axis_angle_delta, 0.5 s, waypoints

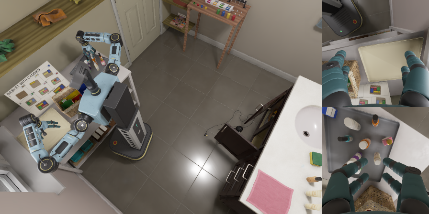R 454 -455 974, 1 -3 -100, -98 -18 0, 29, tips 19 -23 131, 19 22 131, -19 23 131, -19 -22 131. L 346 314 1022, 4 -3 -100, 50 87 0, 112, tips 19 66 131, 19 -66 131, -19 -66 131, -19 66 131. Base. Camera -588 424 2210, 17 -41 -90, -94 -33 -3

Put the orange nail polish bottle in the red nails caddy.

right position: 2.0 -9.2 -5.8; rotation: -0.58 -0.05 -0.81 13.4; gripper: 2.9; thumb: 0.0 0.0 0.0; index: 0.0 0.0 0.0; middle: 0.0 0.0 0.0; ring: 0.0 0.0 0.0
left position: 0.0 0.0 0.0; index: 0.0 0.0 0.0; middle: 0.0 0.0 0.0; ring: 0.0 0.0 0.0
base: 0.0 0.0 0.0
